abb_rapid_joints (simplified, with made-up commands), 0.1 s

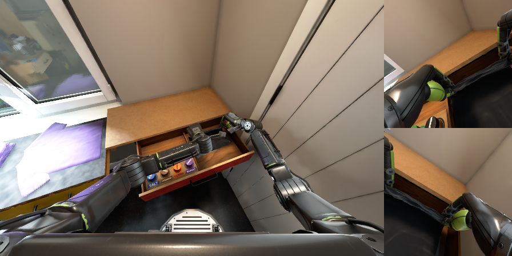R joints 29 21 -19 71 51 -40 -20, 629 -193 109, 26 24 -94, 88 33 33, 0, tips 14 38 125, 25 48 125, 7 50 127, -10 43 56, -22 41 51. L joints 42 2 -72 75 -16 -80 94, 560 -31 112, 36 -1 -93, -88 -34 -33, 0, tips 16 -41 125, 26 -49 125, 6 -48 126, -10 -43 56, -22 -41 51. Torso joints 414. Base. Head 0 50. Camera 100 -2 717, 64 0 -77, 0 -100 0
T_ROB_R: MoveAbsJ [28.8,21.3,-19.4,70.7,50.7,-40.4,-19.8], v10, fine, tool0;
T_ROB_R: g_MoveTo 0.0;
T_ROB_R: Set_thumb [14.2,38.2,125.3];
T_ROB_R: Set_index [24.6,48.2,125.0];
T_ROB_R: Set_middle [6.6,49.5,126.8];
T_ROB_R: Set_ring [-10.1,43.4,55.8];
T_ROB_R: Set_little [-21.7,41.5,50.9];
T_ROB_L: MoveAbsJ [42.4,1.9,-72.3,74.6,-16.2,-80.0,93.9], v10, fine, tool0;
T_ROB_L: g_MoveTo 0.0;
T_ROB_L: Set_thumb [16.3,-41.2,125.1];
T_ROB_L: Set_index [25.9,-49.3,125.3];
T_ROB_L: Set_middle [5.8,-48.0,126.0];
T_ROB_L: Set_ring [-10.2,-42.7,55.8];
T_ROB_L: Set_little [-21.8,-41.5,51.1];
Set_torso [414.1];
Set_base [0.0,0.0,0.0];
Set_head [0.0,50.0];

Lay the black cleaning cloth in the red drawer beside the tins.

T_ROB_R: MoveAbsJ [27.8,21.8,-19.4,71.0,50.9,-40.4,-20.0], v80, fine, tool0;
T_ROB_R: g_MoveTo 0.1;
T_ROB_R: Set_thumb [17.0,62.6,115.8];
T_ROB_R: Set_index [20.7,38.5,120.4];
T_ROB_R: Set_middle [4.3,36.5,119.2];
T_ROB_R: Set_ring [-10.5,43.1,55.6];
T_ROB_R: Set_little [-21.0,40.6,51.6];
T_ROB_L: MoveAbsJ [41.5,1.9,-72.3,74.5,-16.0,-79.7,94.2], v80, fine, tool0;
T_ROB_L: Set_thumb [17.8,-64.0,115.9];
T_ROB_L: Set_index [20.6,-38.3,120.3];
T_ROB_L: Set_middle [4.9,-37.9,120.0];
T_ROB_L: Set_ring [-10.7,-42.3,56.0];
T_ROB_L: Set_little [-21.2,-40.6,51.5];
Set_head [0.2,50.0];
